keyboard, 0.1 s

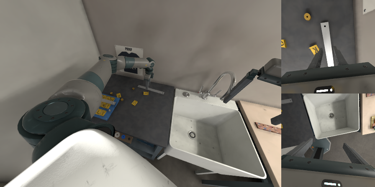R 390 289 181, 0 100 0, 78 0 -63, 128. L 72 660 688, 0 100 0, 38 0 93, 44. Base. Head 39 48. Camera 705, 0 75 66, 100 0 0

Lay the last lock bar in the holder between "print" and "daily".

L> d8 f7 s3
